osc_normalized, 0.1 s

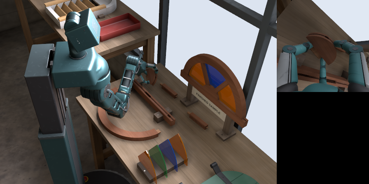R 371 461 92, 61 19 -77, 47 -87 16, 63, tips 0 -38 152, 37 21 152, -33 19 152. Base. Camera 165 -1033 1329, 7 74 -67, 100 -10 -1

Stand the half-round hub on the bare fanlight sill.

[-0.016, -0.057, 0.029, 0.012, -0.106, 0.040, 0.34, 0.000, -0.007, 0.001, 0.007, 0.007, 0.001, -0.007, 0.007, -0.001, 0.000, 0.000, 0.000]
